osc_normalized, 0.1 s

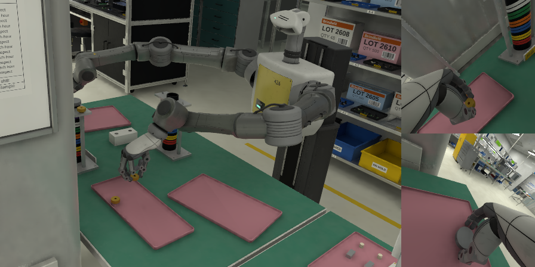R 854 -468 21, 0 0 -100, 86 -51 0, 58, tips 13 14 134, 26 88 135, 7 88 136, -11 43 72. L 741 164 69, 0 -1 -100, -100 -9 0, 19, tips 16 -32 134, 26 -66 135, 7 -69 135, -11 -43 67. Base. Camera 1110 1216 755, -44 -79 -43, -89 45 9

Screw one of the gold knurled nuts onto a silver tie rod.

[0.000, 0.000, 0.000, 0.000, 0.000, 0.000, -0.13, 0.000, 0.000, 0.000, 0.000, 0.000, 0.000, 0.000, 0.000, 0.000, 0.000, 0.000, 0.000, -0.051, -0.100, 0.081, 0.008, 0.007, 0.012, 0.92, 0.000, 0.001, -0.006, 0.000, 0.000, 0.000, 0.003, 0.001, -0.006, 0.000, 0.000, -0.012, 0.000, 0.000, 0.000]
